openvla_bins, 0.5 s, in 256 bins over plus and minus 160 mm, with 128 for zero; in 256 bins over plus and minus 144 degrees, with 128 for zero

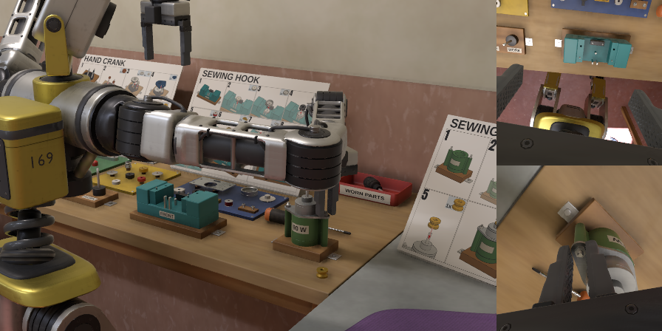R 155 87 1376, 0 95 31, -92 12 -37, 15. L -180 -241 1524, 0 95 31, 75 20 -63, 110. Base. Camera 608, 0 -95 -31

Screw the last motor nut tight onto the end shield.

129 123 125 128 106 121 35 128 128 128 128 128 128 255 128 128 128
